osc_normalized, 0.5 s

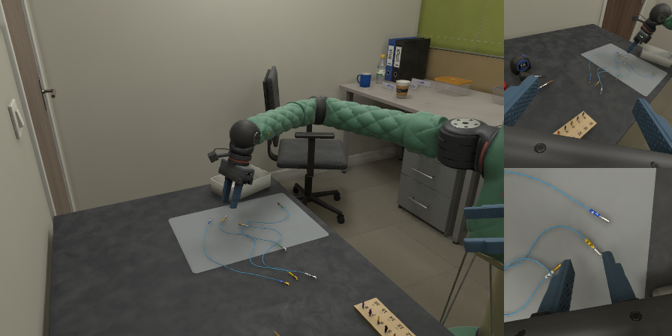R 680 -592 59, 31 2 -95, 7 -100 0, 34. L 582 55 263, 48 -83 -29, -87 -49 -6, 110. Camera 1203 324 637, -50 -76 -41, -83 56 -2

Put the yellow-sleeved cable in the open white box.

[0.129, -0.024, -0.247, 0.000, 0.000, 0.000, 0.46, 0.004, -0.003, -0.002, 0.000, 0.000, 0.000, -1.00]
